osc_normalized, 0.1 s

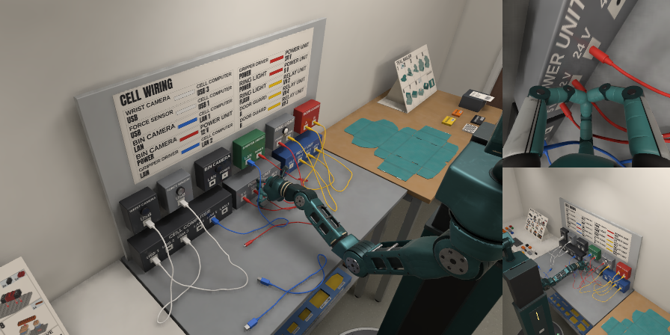R -13 -688 40, -1 -70 -71, 3 71 -70, 1, tips 0 -7 134, 8 5 137, -9 5 137. Base. Camera 772 2 976, -58 -54 -61, -69 72 1

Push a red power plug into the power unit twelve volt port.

[0.000, 0.023, 0.023, 0.000, 0.000, 0.000, 0.68, 0.000, 0.000, 0.000, 0.011, 0.007, 0.001, -0.011, 0.007, 0.001, 0.000, 0.000, 0.000]
